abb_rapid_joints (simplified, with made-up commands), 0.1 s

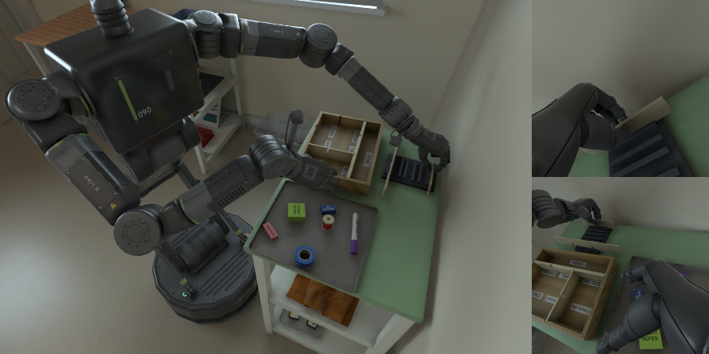R joints 56 1 -60 86 -125 67 -116, 422 206 966, -44 56 -70, 89 37 -26, 96, tips 15 -12 123, 21 106 124, 4 106 125, -13 107 122, -28 104 102. L joints 73 53 -99 53 49 -18 55, 643 530 849, 26 8 -96, -92 -28 -28, 0, tips 15 -40 125, 21 -56 124, 3 -55 126, -10 -41 66, -21 -39 59. Torso joints 327. Base. Camera 739 -277 1565, -48 46 -74, 73 68 -5
T_ROB_R: MoveAbsJ [55.5,1.5,-59.7,86.2,-124.8,67.1,-115.8], v10, fine, tool0;
T_ROB_R: g_MoveTo 96.0;
T_ROB_R: Set_thumb [14.9,-12.0,123.1];
T_ROB_R: Set_index [21.1,105.6,124.2];
T_ROB_R: Set_middle [3.9,106.3,125.3];
T_ROB_R: Set_ring [-12.5,106.7,121.6];
T_ROB_R: Set_little [-28.2,104.4,102.2];
T_ROB_L: MoveAbsJ [72.8,53.3,-99.1,53.0,49.0,-17.9,55.3], v10, fine, tool0;
T_ROB_L: g_MoveTo 0.2;
T_ROB_L: Set_thumb [15.1,-40.2,124.6];
T_ROB_L: Set_index [21.1,-55.6,123.9];
T_ROB_L: Set_middle [3.4,-55.3,125.7];
T_ROB_L: Set_ring [-9.5,-40.5,66.4];
T_ROB_L: Set_little [-20.9,-39.4,59.5];
Set_torso [327.0];
Set_base [0.0,0.0,0.0];

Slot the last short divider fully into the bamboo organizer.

T_ROB_R: MoveAbsJ [55.5,1.5,-59.7,86.3,-124.8,67.1,-115.8], v10, fine, tool0;
T_ROB_L: MoveAbsJ [74.3,54.0,-99.9,54.6,50.8,-19.5,53.7], v80, fine, tool0;
T_ROB_L: g_MoveTo 0.0;
T_ROB_L: Set_thumb [15.4,-52.7,120.5];
T_ROB_L: Set_index [21.1,-49.4,122.1];
T_ROB_L: Set_middle [3.9,-50.1,123.1];
T_ROB_L: Set_little [-21.6,-39.5,58.9];
Set_base [-0.1,0.1,0.0];
